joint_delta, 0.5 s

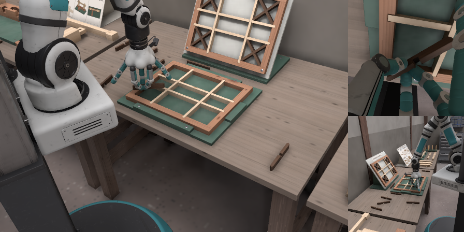R joints -29 18 139 6 25 136, 347 172 65, -5 2 -100, -38 -92 0, 6, tips 0 -10 146, 94 -31 144, 7 10 146, -6 9 146, -100 -32 140. Torso joints 622. Base. Camera -15 -822 769, 33 70 -63, 87 -48 -8

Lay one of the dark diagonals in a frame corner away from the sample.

R498522486496507493494t500519486i500500500m490486489r510484488l500500500 B500500500
